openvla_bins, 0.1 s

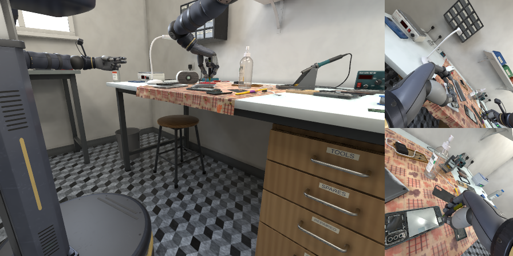R 75 -234 856, 18 93 31, 98 -19 1, 5, tips 15 36 125, 24 56 126, 6 55 125, -10 41 61, -22 40 55. L -382 -367 1049, 97 7 -23, -24 28 -93, 35, tips 15 -22 124, 24 -72 125, 6 -72 125, -10 -40 66, -22 -39 59. Base. Camera 856, 0 -96 -29

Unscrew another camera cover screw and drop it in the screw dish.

133 132 118 128 128 128 0 128 127 128 128 128 128 128 130 128 128 127 129 128 128 128 128 128 128 128 128 128 92 128 128 128 128 128 128 128 128 128 128 128 128 128 128 128 128 128 128
